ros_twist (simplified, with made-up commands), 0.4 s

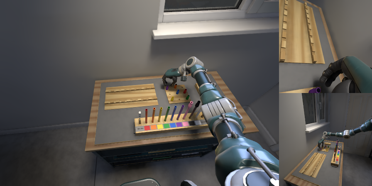R 659 -313 79, 0 0 -100, 64 77 0, 23, tips 15 27 124, 23 66 125, 7 66 125, -10 40 66, -22 39 60. Base. Head -10 52. Camera 128 -18 716, 60 -11 -79, -17 -98 0

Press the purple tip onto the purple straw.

twist: {linear: {x: 0.001, y: 0.001, z: -0.059}, angular: {x: 0.00, y: 0.00, z: 0.00}}
gripper: {position: 0.023}
thumb: {thumb_x: 0.000, thumb_y: 0.000, thumb_z: 0.000}
index: {index_x: 0.000, index_y: 0.000, index_z: 0.000}
middle: {middle_x: 0.000, middle_y: 0.000, middle_z: 0.000}
ring: {ring_x: 0.000, ring_y: 0.000, ring_z: 0.000}
little: {little_x: 0.000, little_y: 0.000, little_z: 0.000}
cmd_vel: {linear: {x: 0.000, y: 0.000}, angular: {z: 0.000}}
head: {pan: 0.00, tilt: 0.00}
